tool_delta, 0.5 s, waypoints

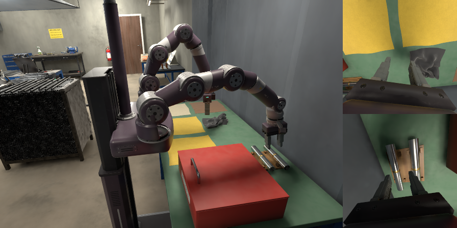R 476 533 802, 15 99 3, -99 15 -8, 47. L 203 471 1111, 2 100 1, 18 -1 98, 50. Base. Camera 631, -2 40 92, 100 4 0

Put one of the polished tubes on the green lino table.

R495486571502501500500 L500500500500500500500 B500500500
